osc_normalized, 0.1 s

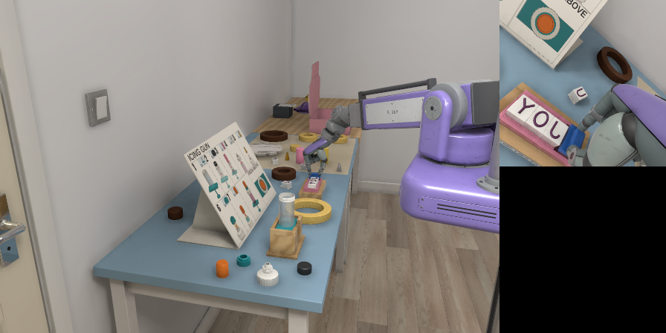R 534 -311 65, -9 -2 -100, 97 20 -10, 5, tips 15 29 122, 16 64 123, 7 33 70, -8 28 64, -17 31 56. Base. Camera -1 1124 597, 47 -83 -32, -87 -49 -2

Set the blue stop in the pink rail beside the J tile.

[-0.002, 0.002, -0.013, 0.000, 0.000, 0.000, 1.00, 0.000, 0.000, 0.000, 0.000, 0.000, 0.000, 0.000, 0.000, 0.000, 0.000, 0.000, 0.000, 0.000, 0.000, 0.000, 0.000, 0.000, 0.000]
